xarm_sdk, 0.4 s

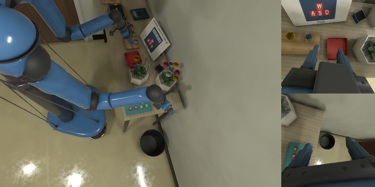R 590 -353 1033, 49 -13 -86, 29 -91 30, 94. L 543 205 964, 50 -10 -86, -18 -98 1, 52. Base. Camera 260 -533 1856, 23 32 -92, 95 -29 14
right.set_servo_cartesian([589.6, -352.6, 1032.8, 160.8, -23.8, 25.5])
right.set_gripper_position(850)
left.set_servo_cartesian([543.1, 204.9, 963.9, 179.5, -30.5, -10.1])
left.set_gripper_position(473)
base.move(0.0, 0.0, 0.0)

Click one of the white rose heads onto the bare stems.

right.set_servo_cartesian([589.7, -352.1, 1032.8, 160.7, -23.8, 25.5])
left.set_servo_cartesian([568.8, 279.6, 910.8, 179.7, -31.0, -10.6])
base.move(0.1, 0.1, 0.0)
